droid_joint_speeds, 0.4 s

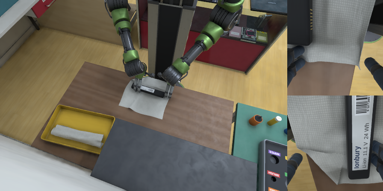R joints -32 -15 83 23 -101 34, 218 -84 16, 0 0 -100, 100 -6 0, 111, tips 0 -64 146, 12 63 147, -12 64 146. L joints -32 -16 84 18 -103 27, 212 100 16, 0 0 -100, -100 6 0, 99, tips 0 59 145, 12 -58 147, -12 -58 147. Torso joints 833. Base. Camera 763 120 902, -45 -16 -88, -29 96 -2

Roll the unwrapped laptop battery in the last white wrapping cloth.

[-0.04, -0.12, 0.26, -0.04, -0.03, 0.07, 0.28, 0.000, 0.032, 0.005, 0.000, -0.021, 0.003, 0.000, -0.021, 0.003, 0.00, 0.00, 0.00, 0.00, 0.00, 0.00, 0.23, 0.000, 0.000, 0.000, 0.000, 0.000, 0.000, 0.000, 0.003, -0.001, 0.000, 0.000, 0.000, 0.000]
